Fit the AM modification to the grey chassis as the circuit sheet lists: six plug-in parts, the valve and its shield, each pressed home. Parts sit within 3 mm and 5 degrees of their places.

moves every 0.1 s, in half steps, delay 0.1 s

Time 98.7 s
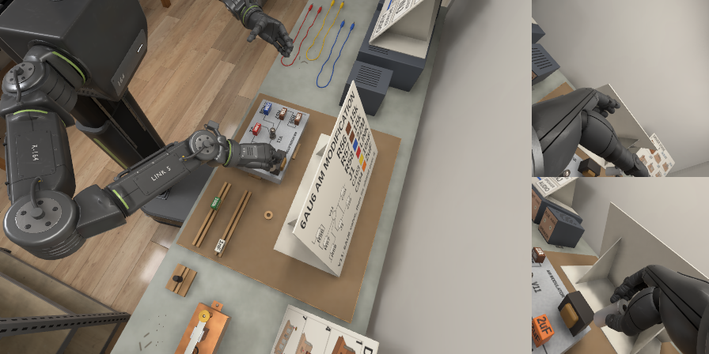C565 R499662342532594513594467508017t513522604i520549605m505554605r492536547l482535543e413609281 L501623398493488401402481509081t513510603i518411604m503411605r489410602l476412586e448649506

R505486626501472498500e578494544
R506488619501472498500e574490546
R507498602
R509510584500490500500
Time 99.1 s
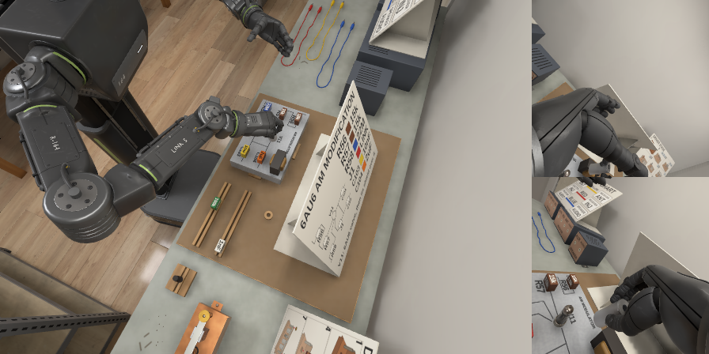C565 R501661363530594518592467522017t513522604i520549605m505554605r492536547l482535543e426608289 L501623399493488401402481509081t513510603i518411604m503411605r489410602l476412586e448649506

R508520565
R506524548
R505516525
R501508511
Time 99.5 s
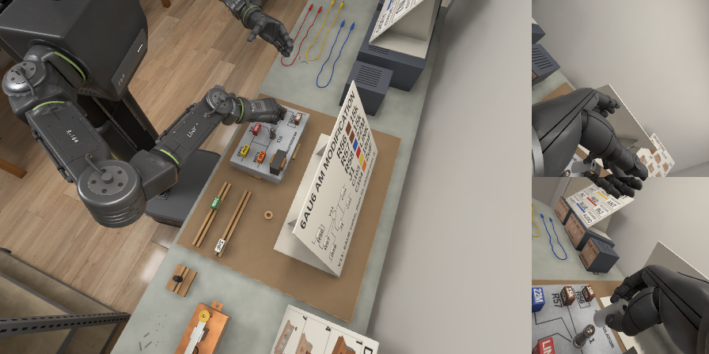C565 R503664373529594518592467523017t513522604i520549605m505554605r492536547l482535543e433612295 L501623399493488401402481509081t513510603i518411604m503411605r489410602l476412586e448649506

Rt499510497i499497499r499501500
hold
hold
hold
